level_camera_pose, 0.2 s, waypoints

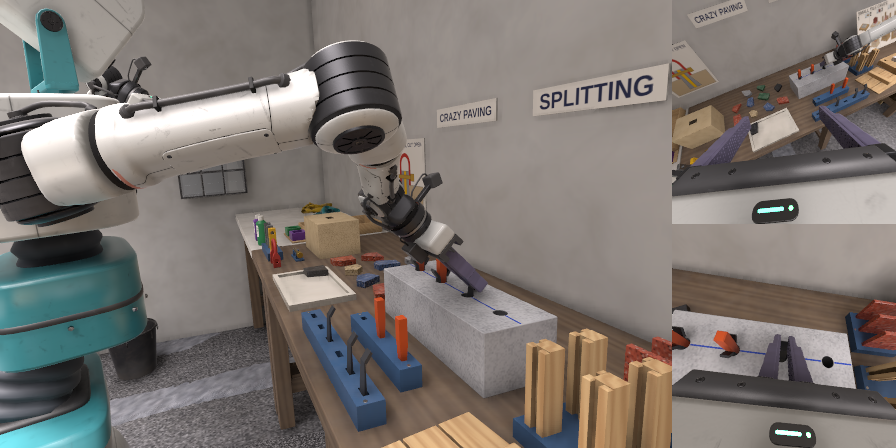R 244 265 721, 67 71 21, 29 0 -96, 13. L -315 -34 982, 81 59 3, 0 5 -100, 128. Base. Camera 399, -1 19 98, 100 7 0
R561566430567571521529500404013 L421491496581559503500505400128 B500500500

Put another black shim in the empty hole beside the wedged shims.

R561566430567571521529500404032
